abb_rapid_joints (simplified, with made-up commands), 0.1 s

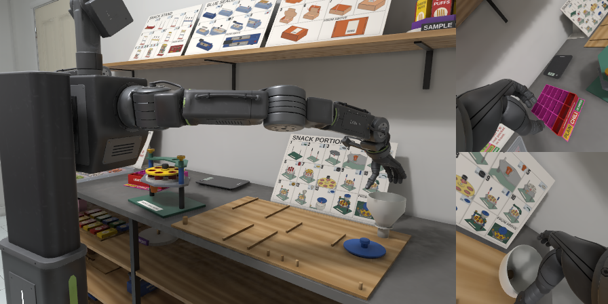R joints 98 74 -114 50 106 -42 -4, 521 -674 162, -1 1 -100, 92 -39 -1, 81, tips 13 -28 93, 18 106 93, 3 107 94, -11 108 91, -25 102 73. L joints 136 77 -122 103 101 -64 1, 503 364 332, 0 0 -100, -92 39 0, 32, tips 12 -17 105, 20 -62 106, 5 -61 105, -8 -34 55, -18 -33 50. Torso joints 752. Base. Camera -536 -783 420, 85 51 -16, 52 -86 1
T_ROB_R: MoveAbsJ [97.5,74.2,-114.5,50.1,105.7,-41.6,-4.2], v10, fine, tool0;
T_ROB_R: g_MoveTo 80.6;
T_ROB_R: Set_thumb [12.6,-27.6,92.9];
T_ROB_R: Set_index [17.6,106.0,93.0];
T_ROB_R: Set_middle [3.3,106.7,94.0];
T_ROB_R: Set_ring [-10.9,107.5,91.3];
T_ROB_R: Set_little [-25.0,102.5,73.2];
T_ROB_L: MoveAbsJ [135.9,77.2,-121.5,102.9,101.3,-64.1,1.2], v10, fine, tool0;
T_ROB_L: g_MoveTo 32.4;
T_ROB_L: Set_thumb [12.1,-16.5,104.5];
T_ROB_L: Set_index [19.8,-61.7,105.5];
T_ROB_L: Set_middle [5.0,-61.4,105.1];
T_ROB_L: Set_ring [-8.3,-34.0,55.2];
T_ROB_L: Set_little [-18.1,-33.0,49.6];
Set_torso [751.8];
Set_base [0.0,0.0,0.0];

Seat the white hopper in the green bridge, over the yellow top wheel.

T_ROB_R: MoveAbsJ [91.5,69.8,-111.7,39.9,113.7,-41.0,-12.6], v500, fine, tool0;
T_ROB_R: Set_thumb [12.8,-27.8,92.0];
T_ROB_R: Set_index [17.5,106.5,93.0];
T_ROB_R: Set_middle [3.3,106.9,94.0];
T_ROB_R: Set_little [-25.1,102.8,72.4];
T_ROB_L: MoveAbsJ [136.0,77.3,-121.5,102.9,101.3,-64.2,1.1], v10, fine, tool0;
T_ROB_L: g_MoveTo 32.2;
T_ROB_L: Set_thumb [12.2,-16.5,104.5];
T_ROB_L: Set_middle [5.0,-61.1,105.0];
T_ROB_L: Set_ring [-8.4,-34.0,55.1];
T_ROB_L: Set_little [-17.9,-33.1,49.3];
Set_base [0.0,0.1,0.0];
